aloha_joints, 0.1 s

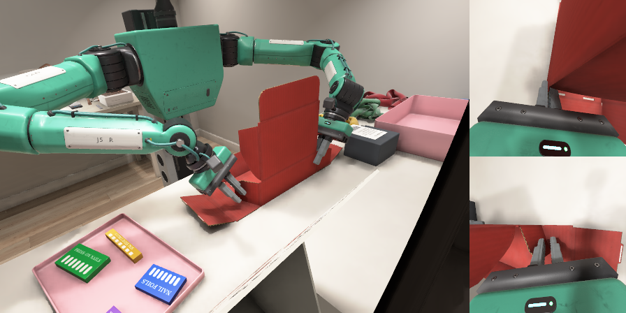R joints 85 55 -102 117 74 -44 64, 558 -160 821, 30 45 -84, 11 -89 -44, 12. L joints 82 42 -95 93 112 -54 -52, 611 98 830, -4 -60 -80, -100 5 1, 3. Torso joints 552. Base. Camera 940 -463 1184, -69 55 -46, 66 75 -9
[1.424, 0.726, -1.654, 1.628, 1.954, -0.945, -0.907, 0.02, 1.476, 0.960, -1.778, 2.040, 1.294, -0.772, 1.116, 0.11, 0.552, 0.000, 0.000, 0.000]

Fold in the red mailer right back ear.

[1.421, 0.726, -1.656, 1.629, 1.947, -0.935, -0.897, 0.00, 1.397, 0.916, -1.751, 2.090, 0.964, -0.721, 1.312, 0.11, 0.552, 0.000, 0.000, 0.000]
